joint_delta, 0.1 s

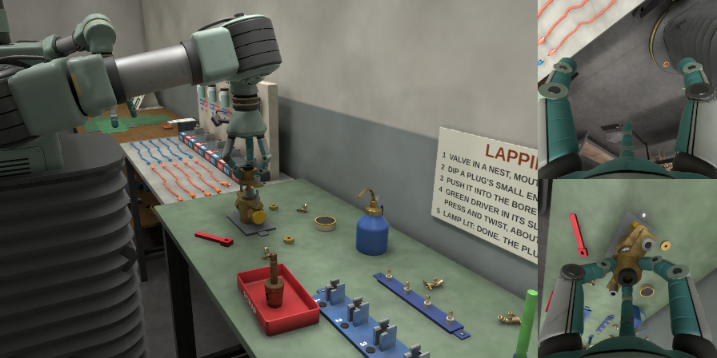R joints 102 12 -106 90 -105 91 -133, 499 -4 136, 0 0 -100, 100 2 0, 36, tips 0 -26 146, 23 13 147, -23 13 146. L joints 85 94 -62 139 -121 133 -92, 248 409 221, 0 0 -100, 0 -100 0, 142, tips 0 82 147, 71 -41 147, -71 -41 147. Torso joints 252. Base. Camera 104 -958 468, 40 86 -32, 90 -43 -3

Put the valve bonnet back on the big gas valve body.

R493500498503495494506485t500514495i481489491m518490492 B500500500
